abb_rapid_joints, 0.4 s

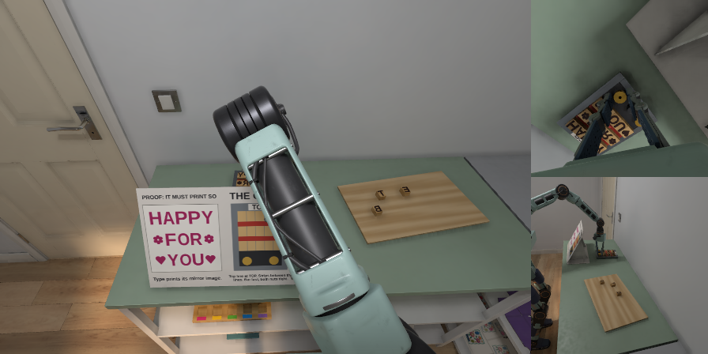R joints -28 62 -25 77 30 48 110, 610 131 853, 0 0 -100, -90 44 0, 31. Torso joints 427. Base. Camera 1 132 1566, 71 -2 -71, -3 -100 0
MoveAbsJ [-27.9,61.9,-25.3,76.6,30.2,48.4,110.5], vmax, fine, tool0;
g_MoveTo 31.2;
Set_torso [426.8];
Set_base [0.0,0.0,0.0];

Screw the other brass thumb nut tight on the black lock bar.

MoveAbsJ [-28.4,60.3,-25.8,77.2,29.8,49.4,110.8], vmax, fine, tool0;
g_MoveTo 30.4;
Set_base [0.0,0.1,0.0];
